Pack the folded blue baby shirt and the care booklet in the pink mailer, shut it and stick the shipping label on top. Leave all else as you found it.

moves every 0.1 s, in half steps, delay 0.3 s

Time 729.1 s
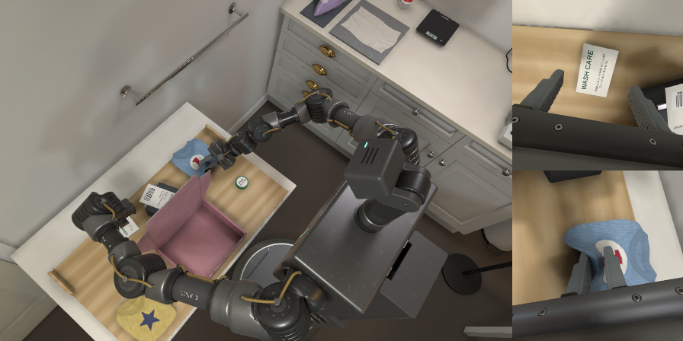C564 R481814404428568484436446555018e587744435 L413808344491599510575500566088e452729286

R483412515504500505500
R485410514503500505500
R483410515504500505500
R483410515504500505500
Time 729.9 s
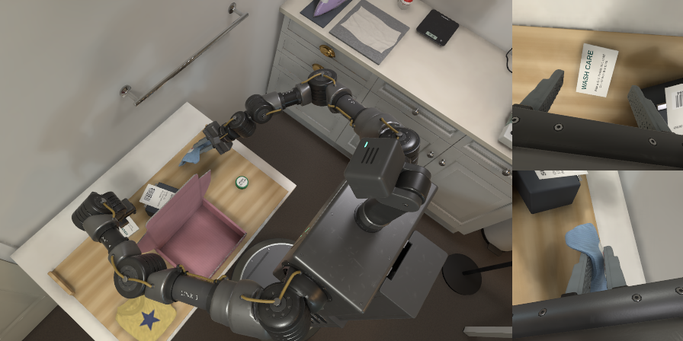C564 R476786408426565487439441553018e585729443 L413808344491599510575500566088e452729286

R497480504501500502500
R498492501
hold
hold
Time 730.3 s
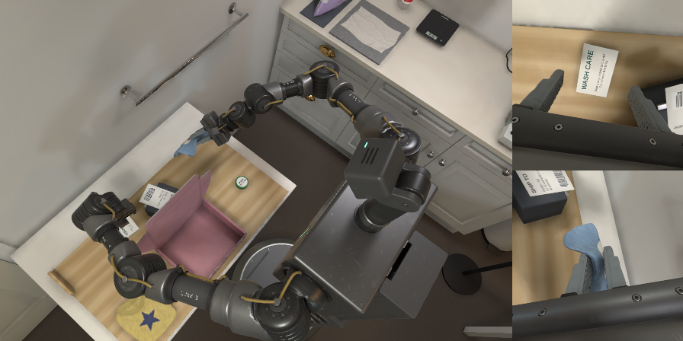C564 R474774410424564488440439552018e583722446 L413808344491599510575500566088e452729286

hold
R506480495
R514456489
R522424481500498500500
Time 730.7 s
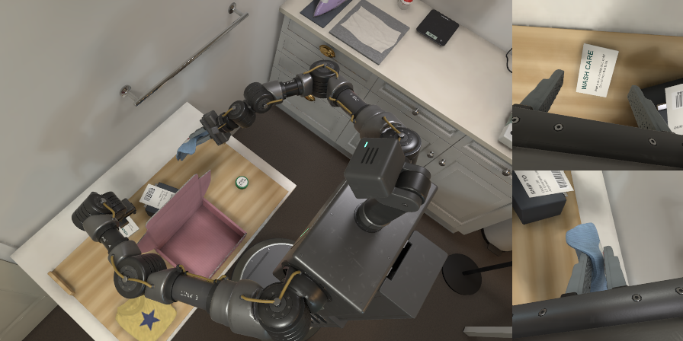C564 R474773410424564487440439551018e583722446 L413808344491599510575500566088e452729286

R529406473
R532396469500496500500
R531394467
R530392466500496500500
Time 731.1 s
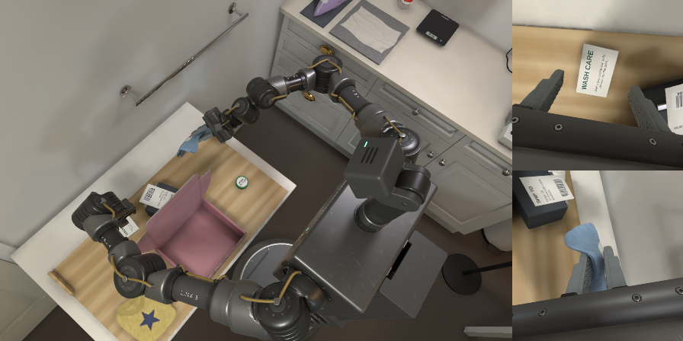C564 R477763408424563487440438551018e584717448 L413808344491599510575500566088e452729286

R529392464
R528394462502496499500
R527394458501494497500
R527394454499494498500
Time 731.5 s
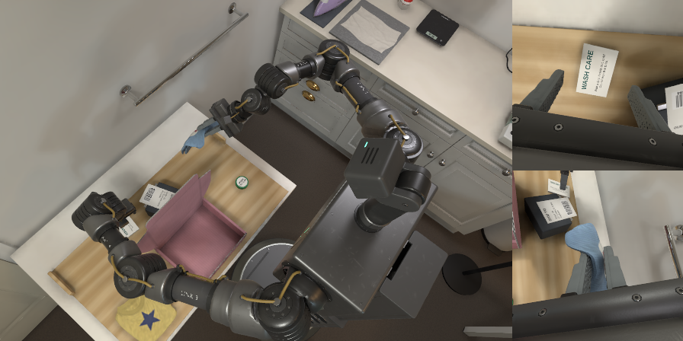C564 R483742401424563485439438550018e584704451 L413808344491599510575500566088e452729286

R526396452e482402486
R523398447500496500500e482400482
R521398446500494500500
R519400442500494500500
